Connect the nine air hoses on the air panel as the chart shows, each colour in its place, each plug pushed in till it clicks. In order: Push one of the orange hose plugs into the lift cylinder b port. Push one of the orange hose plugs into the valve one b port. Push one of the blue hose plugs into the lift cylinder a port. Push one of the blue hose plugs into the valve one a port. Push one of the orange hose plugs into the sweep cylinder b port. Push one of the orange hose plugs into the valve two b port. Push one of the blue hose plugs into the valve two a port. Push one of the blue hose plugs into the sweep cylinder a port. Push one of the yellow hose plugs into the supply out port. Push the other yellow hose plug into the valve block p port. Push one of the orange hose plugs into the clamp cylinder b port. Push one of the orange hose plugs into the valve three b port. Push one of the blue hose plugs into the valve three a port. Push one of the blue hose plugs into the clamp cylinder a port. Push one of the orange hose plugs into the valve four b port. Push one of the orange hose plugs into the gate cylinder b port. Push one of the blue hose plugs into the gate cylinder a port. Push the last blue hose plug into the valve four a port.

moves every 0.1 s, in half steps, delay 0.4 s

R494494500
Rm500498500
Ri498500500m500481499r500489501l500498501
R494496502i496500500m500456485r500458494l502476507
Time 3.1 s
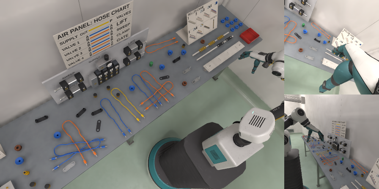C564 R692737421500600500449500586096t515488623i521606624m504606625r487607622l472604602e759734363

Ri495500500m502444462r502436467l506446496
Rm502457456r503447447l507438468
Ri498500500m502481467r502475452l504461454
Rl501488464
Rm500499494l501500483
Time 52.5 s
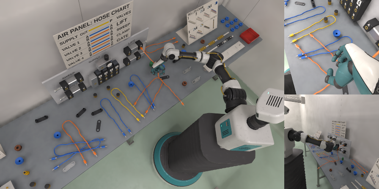C564 R572820438534582454407536497010t517529607i518565608m507543574r490540566l479539560e656763443

R536536471500452517500
R530528477501462514500
R519518486499476508500
R510504493500490503500
R502498496
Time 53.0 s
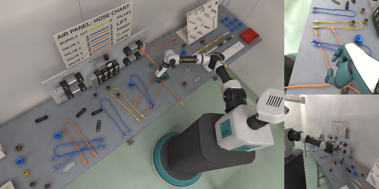C564 R580830432538588470412524459010t517529607i518565608m507543574r490540566l479539560e659765443

hold
hold
B501502497
B505507487
B511514472
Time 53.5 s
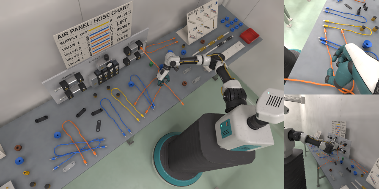C564 R583833430537589474416521450010t517529607i518565608m507543574r490540566l479539560e660765443

B516522457
B521529445
B525534435
B529538427
B530539424
B531539424
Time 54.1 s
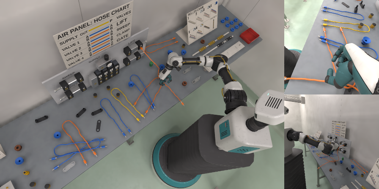C564 R589833431535589470412521458010t517529607i518565608m507543574r490540566l479539560e668765434

B529537427
B527535432
B523531440
B518524453
B513517467
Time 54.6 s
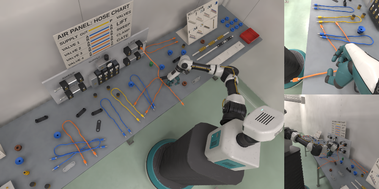C564 R605833427525589462403521485010t517529607i518565608m507543574r490540566l479539560e681765411

B507510481
hold
hold
R502496496
hold
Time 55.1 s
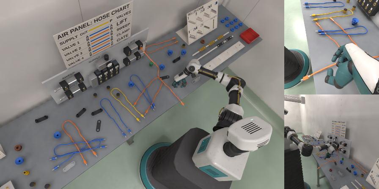C564 R612833424519589458402521500010t517529607i518565608m507543574r490540566l479539560e686765396

hold
R498504488503490503500
R505512483506480507500
R511522474506468511500
R513526469508462512500
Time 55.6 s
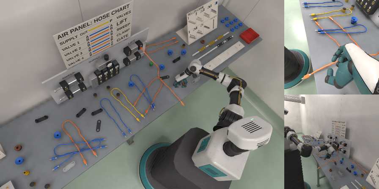C564 R613833425519589458402521500010t517529607i518565608m507543574r490540566l479539560e686765396

R515532463511456515500
R516534461512454518500
R516532461511452520500
R515532463511452520500
R516530468512456518500
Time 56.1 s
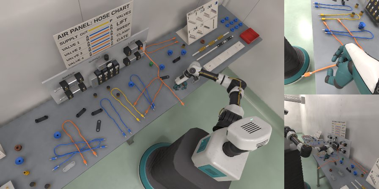C564 R615839419520593469404513476010t517529607i518565608m507543574r490540566l479539560e687767394

R511526474510462517500
R508520480507470514500
R506514485506476511500
R504506491504486506500
hold
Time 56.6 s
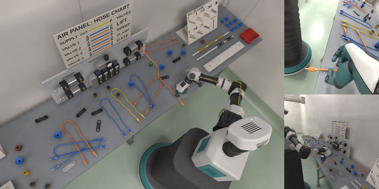C564 R619847412514598484418503443010t517529607i518565608m507543574r490540566l479539560e689769392

R499498497
hold
hold
hold
hold
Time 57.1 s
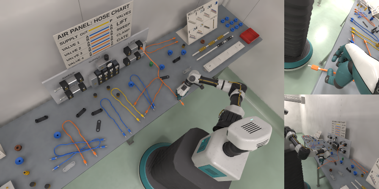C564 R620850410510599488425500434010t517529607i518565608m507543574r490540566l479539560e690771391

R497498501
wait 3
R504508495502498501500t500499500i500501500
R510520491504498502500
R514534486505498504500
R515538485505498504500
R512538486505498504500
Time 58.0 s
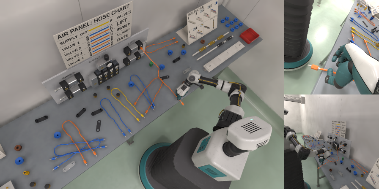C564 R620850411510599488424500434010t517529607i518565608m507543574r490540566l479539560e689772390

R511534489
R504530495
R497528501502498501500
R495522502
R493516501
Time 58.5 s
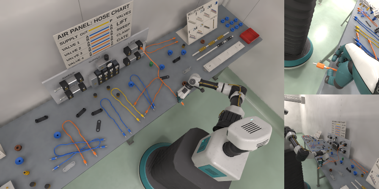C564 R623859408507599492426500433012t517528607i518566608m507543575r490540566l479539560e691776387

R496508500
hold
hold
hold
Rt500505500i500495500
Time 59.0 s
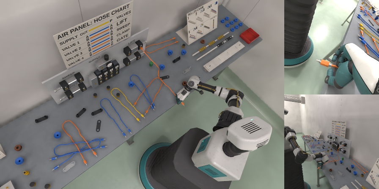C564 R623865409507599493426500432012t517528607i518566608m507543575r490540566l479539560e689784383

hold
Ri500495500
Ri501495500
Ri501495500
Rt500498500i501495500
Rt499497500i500495500
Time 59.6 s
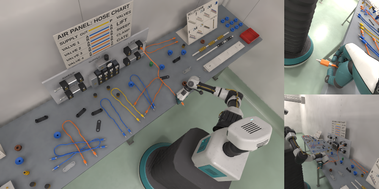C564 R623865409507599493426500432006t518531607i518562608m507543574r490540566l479539560e689784383

Ri500495500
Ri500495500
Rt500499500i501495500
Rt500499500i501495499
Rt500502499i500498499
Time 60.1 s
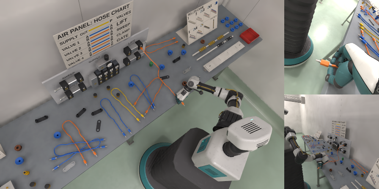C564 R623865408507599493426500432003t518530607i519555608m507543574r490540566l479539560e689784383

Rt501508497i501495496m500500498r500500498l500500498
Ri501495496m500500497r500500497l501500497
Rt500507497
Rt500506497i501493496m500500497r500500497l501501497
Rt500506497m500500497r500500497
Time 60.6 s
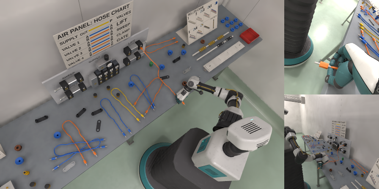C564 R623865409507599493426500432001t518530606i519550608m507543574r490540566l479539560e689784383

Ri502492495m500500497l500500498
Rm500500497r500500497l500500498
hold
Rm500500497r500501497l500501498
R498496499
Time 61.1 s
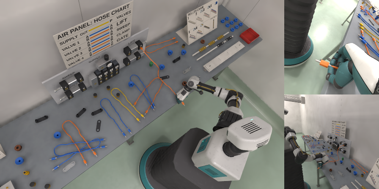C564 R623865409507599493426500432000t518534607i519552609m507543570r490540561l479540555e689784383

R498490499m500500497r500501498l500501498
R498482499
R499470497
R499460497m500501498r499501499l500501499
R500452500
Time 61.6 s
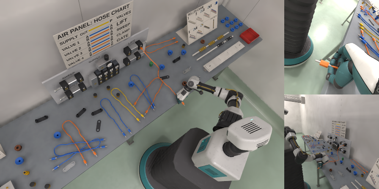C564 R623865409507599493426500432000t518534607i519552609m507543566r490541558l479540553e689783383

R500450500
R498464499m500501500r500501499
hold
hold
R499496497
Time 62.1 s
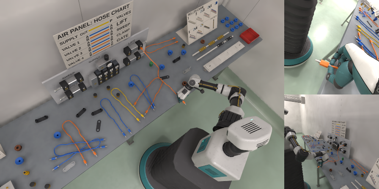C564 R623856409507600493426501432000t518534607i519552609m507544563r490542557l478542551e692771389

hold
hold
hold
R499478508492508492500
R498458516485516485500
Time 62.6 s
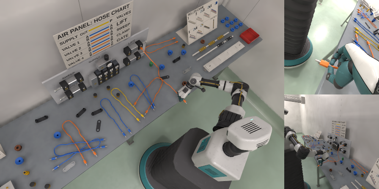C564 R623854409507599493426500432000t518534607i519552609m507545563r490542556l478542551e692767391

R496432526477522477500
R495416528472526473500
R496396531467532469500
R497380529467534465500t501508496i502490494r500501500
R496370526465536464500t501509495i502489493
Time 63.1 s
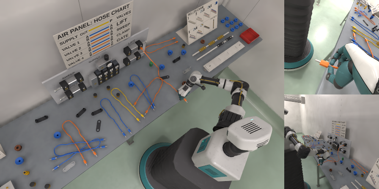C564 R623847411514598484421501439000t518534607i519552609m507545563r490542556l478542551e690766393

R494362524465536464500t501511494i503488492
R490360518467538465500t501512493i503487491
R486358514472538464500t501513492i503486490
R477364503473540465500t501514492i503485489
R467368497476544464500
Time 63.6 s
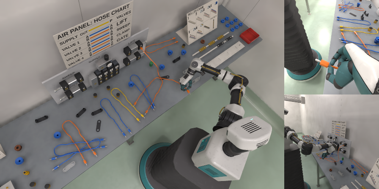C564 R623819417530583452408511461000t518534607i519552609m507545563r490543556l478542551e685758398

R451382488479548467500
R435394479483550469500
R418408468483552473500
R406416461483556478500t501512493i502487491
R399422456481558483500t501513492i503486490
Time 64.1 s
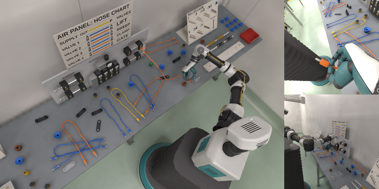C564 R615785417527560425406535493000t518534607i520551608m507545563r490543556l478542551e682751401

R399426451479556487500t501514492
R401430446477552493500
R406432444476548496500
R423440446477540499500
R439450453478532500500
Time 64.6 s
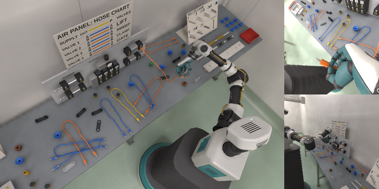C564 R594767408502546411416549524000t518534607i519551608m507545563r490543556l478542551e680750403

R463468469487520501500
R482484486
Rt501510495i503489493m500500499
Rt501506497i502492495r500500499
hold
